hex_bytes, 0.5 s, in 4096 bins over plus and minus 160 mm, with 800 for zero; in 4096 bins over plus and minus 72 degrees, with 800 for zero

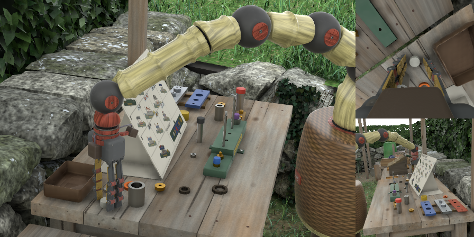R -149 778 1352, 0 100 0, -70 0 72, 52. Base. Camera 804, 2 38 93, 100 -5 0

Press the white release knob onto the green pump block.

7FF80080F8007FD800E84800800800
